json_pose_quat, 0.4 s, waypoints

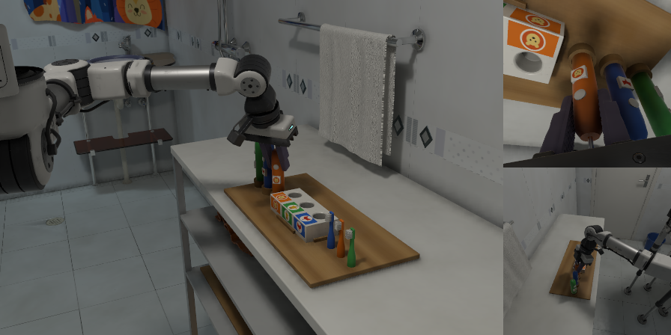R 795 24 100, 37 8 -93, -22 98 0, 24. Camera 16 -715 507, 64 68 -36, 71 -70 -4
{"arm": {"position": [0.795, 0.024, 0.100], "rotation": [0.193, -0.109, 0.975, 0.020], "gripper": 0.024}}

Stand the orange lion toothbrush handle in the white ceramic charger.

{"arm": {"position": [0.795, 0.023, 0.115], "rotation": [0.193, -0.068, 0.979, 0.012], "gripper": 0.016}}
